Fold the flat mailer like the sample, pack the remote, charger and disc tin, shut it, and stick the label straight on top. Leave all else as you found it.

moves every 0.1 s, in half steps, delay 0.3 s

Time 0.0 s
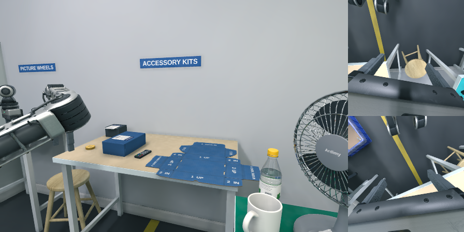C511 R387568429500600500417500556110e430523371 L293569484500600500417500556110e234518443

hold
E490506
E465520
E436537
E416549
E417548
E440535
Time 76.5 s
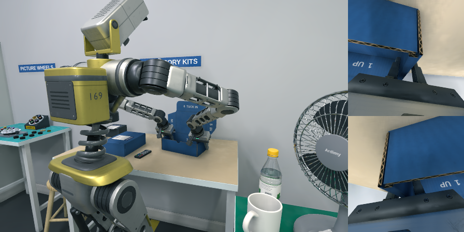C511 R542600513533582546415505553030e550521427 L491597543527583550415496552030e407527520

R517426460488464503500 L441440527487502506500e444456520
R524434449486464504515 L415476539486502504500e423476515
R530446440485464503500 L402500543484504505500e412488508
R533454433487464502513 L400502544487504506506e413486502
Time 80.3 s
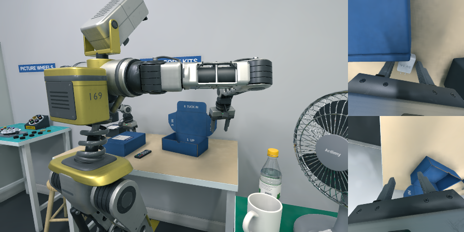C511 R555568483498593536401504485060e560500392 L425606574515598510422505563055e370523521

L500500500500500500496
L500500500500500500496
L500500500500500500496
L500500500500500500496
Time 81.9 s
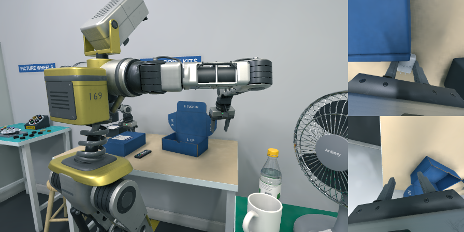C511 R555568483498593536401504485060e560500392 L424605574515598510422506563037e370523521

L515402490500488500500e484450508
L530406480499488503500
L558440461499488503500
L583476448501488502500
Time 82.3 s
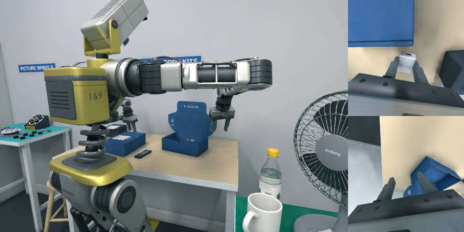C511 R555568483498593536401504485060e560500392 L426590573515598511419505559037e366515521

L595498440500488500500
L597500441500488500500
L596502439500488500500e570506511
L596500439500488500500e576500510
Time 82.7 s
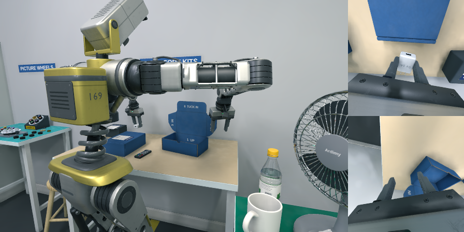C511 R555568483498593536401504485060e560500392 L441582563512598513414504551037e372513524

R500500500 L595498440501488502500
L595498440501486502500
L595500440500486500500
L595500440500488500500
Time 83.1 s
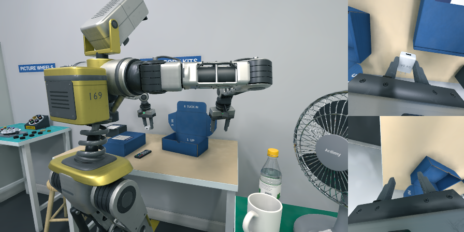C511 R555568483498593536401504485060e560500392 L462582550510598514410503544037e387514525

L596498442500488500500e593504482
L595500440500488500500e596500475
L591510442501488502500
L583528448501488502500
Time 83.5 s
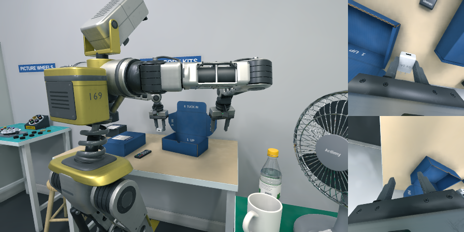C511 R555568483498593536401504485060e560500393 L482582537508599515406502535037e407516523

L556562465500488500500
L528590481502488499500
L510588493502490499500
L503566498500494500500
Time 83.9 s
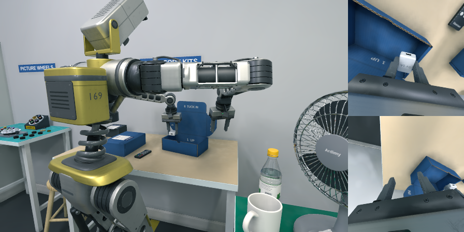C511 R555568483498593536401504485060e560500392 L499588527505599516403501526037e425520514

L500542500
L498526501
L498512501
L500506500501500502513
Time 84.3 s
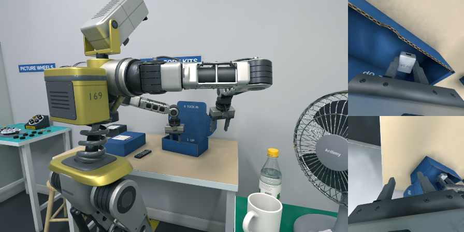C511 R555568483498593536401504485060e560500392 L500603526504599516402501521037e429528509

hold
hold
hold
hold
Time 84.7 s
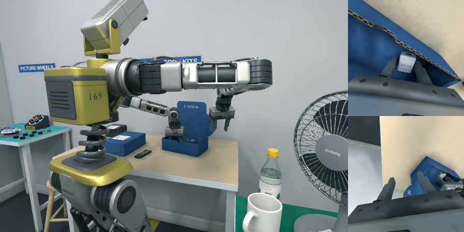C511 R555568483498593536401504485060e560500392 L500605526504599517402500521050e430528508

hold
R472506504497506499500 L499478498e493482512
R442512510496512501500 L498454497e487470520
R417518516496516501500 L496426498502502499500e478460529
R404522518495518503500 L488412500502504499500e472456533
R397522518495518503500 L467414505502506499500e451452542
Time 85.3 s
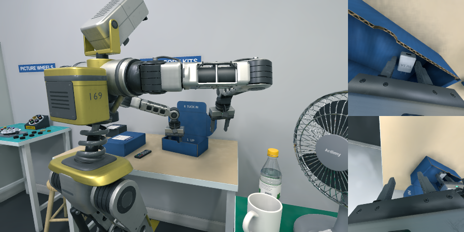C511 R551569483499594535401504488060e560500395 L500602526504598517402500521050e429525510

R395522519494520502503 L442432510502506499500
R395522519494520502500 L418464528502506499500
R396522521495520503500 L407488544504508499500
R398522519495520503500e472516588 L404500558504508499500
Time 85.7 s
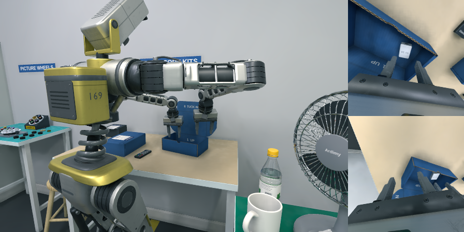C511 R531573487502595531400502500060e559502409 L495585526505598518403501524050e419516519

R398522519495520503503e460514596 L406502562502506499500
R398524519494520502500 L406502564502506499500
R398524519494520502503 L406502562503508501500e411490506
R395520519497520502500 L403500552504508499500e406486499
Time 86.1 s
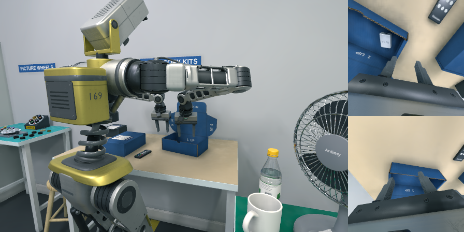C511 R509578491505596527401501515066e552505428 L476581536508597521404501529050e398514525

R397522518497520502500 L398500541503506498500e402486493
R397522518495518503500 L391502527502506499500e399488485
R396522521495518503500 L390502515503506501508
R396522521495520503500 L390502503504508499500
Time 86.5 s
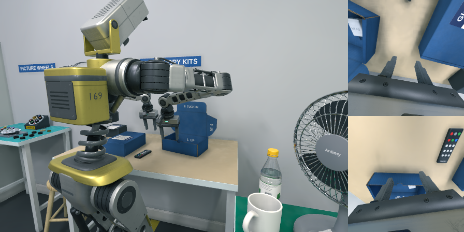C511 R487583495507597522404501529069e539511447 L455582548510597523406501534050e378512525

R399522518495518503500 L390502493503508498507
R418518513497514502500 L389500484502506499500
R442512510498510501500 L392500478503506501507
R470506505498506501500 L392502471503506501500
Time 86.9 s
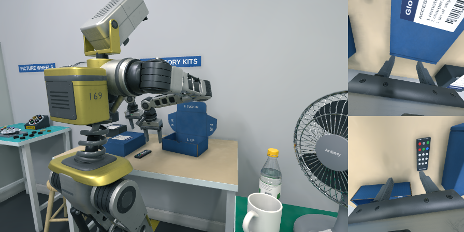C511 R465588499508598517409500542069e521518460 L432582550512596524408501539065e355510518

R489502502 L394502467503506501507
L395502464503506498500
L395502464503508498507
L395504464502508499500
